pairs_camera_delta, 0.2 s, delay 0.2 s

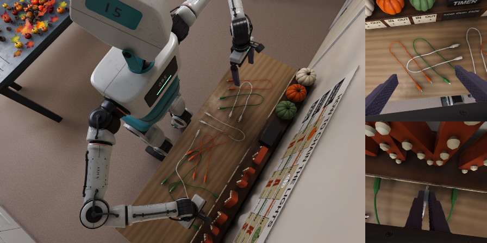R 84 432 996, 31 45 84, -57 79 -21, 11. L 292 -234 1014, 30 44 85, -54 81 -23, 128. Base. Camera 1123, -9 -32 -94

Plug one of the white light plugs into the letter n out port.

R: position x=+8 y=+5 z=-3 rotation rx=-0.3 ry=+0.2 rz=+0.0 grip=-11 | base forward=+0 left=+0 turn_left=+0.0
